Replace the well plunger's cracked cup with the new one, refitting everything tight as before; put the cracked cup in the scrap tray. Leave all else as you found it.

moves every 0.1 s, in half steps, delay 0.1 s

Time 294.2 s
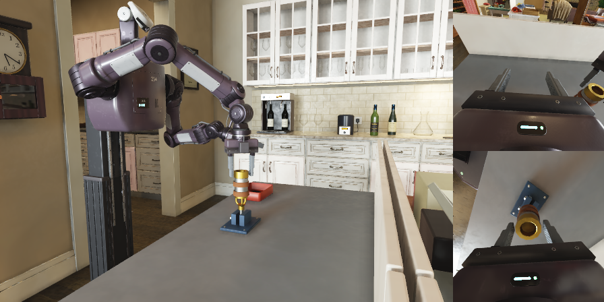C508 R510560524500600500596500530061e449453498 L532541572584531456454500411076e429538665

R498498498500456498500
R496500498500486500500
hold
R498498500500500500485
hold
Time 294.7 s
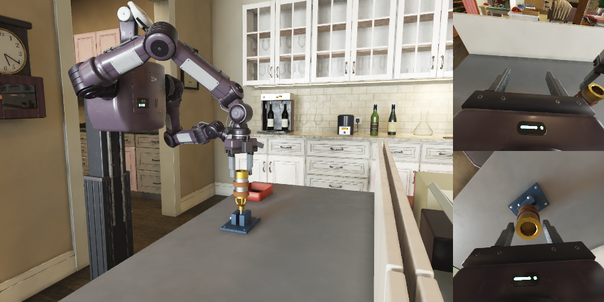C508 R510560524500600500583500555061e448450500 L532541572584531456454500411076e429538665

hold
hold
hold
hold
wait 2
R498498500500532500500
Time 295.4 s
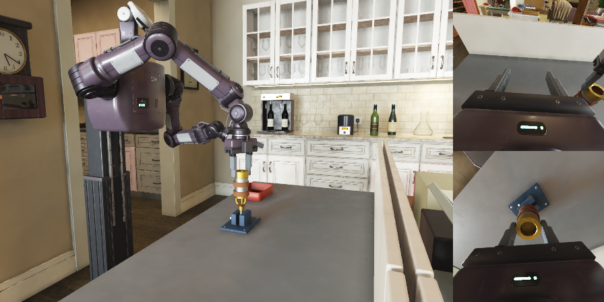C508 R510560524500600500583500555050e448450500 L532541572584531456454500411076e429538665

R496498500500566500500
R496498500500586500500
R496498500500596500500
R496498500502600498500
R498498500502602498500
